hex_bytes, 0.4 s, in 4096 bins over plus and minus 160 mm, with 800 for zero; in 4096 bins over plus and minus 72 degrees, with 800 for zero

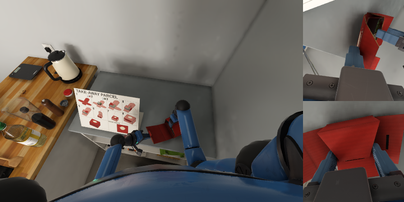R 168 836 349, 0 100 0, 90 0 43, 76. L -18 816 250, 69 65 33, 59 -76 28, 0. Base. Camera 1753, 0 85 53, 100 0 0

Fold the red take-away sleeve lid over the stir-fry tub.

8027FD8117F77FF7FC0007FD9C6809800800800FFD800800800
